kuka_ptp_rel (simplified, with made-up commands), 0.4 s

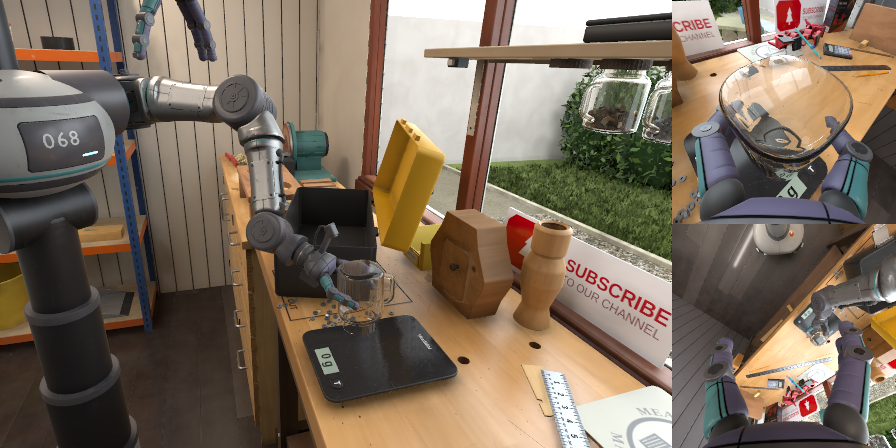R joints 143 -12 55 41 155 106 135, 325 23 467, 0 0 -100, 0 100 0, 83, tips 0 -50 96, 8 49 97, -8 49 97. L joints 97 12 28 80 4 51 58, 524 141 148, 94 1 -34, 1 -100 0, 59, tips 0 35 96, 8 -34 97, -8 -36 97. Torso joints 499. Camera 722 -346 462, -42 83 -37, 89 46 3

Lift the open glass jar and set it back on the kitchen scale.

R: PTP_REL {A1 0.02, A2 0.07, A3 0.00, A4 0.11, A5 0.00, A6 -0.05, A7 0.00}
L: PTP_REL {A1 -16.15, A2 -4.52, A3 0.68, A4 -27.42, A5 -5.67, A6 -11.26, A7 4.77}
L: GRIP(44.7)
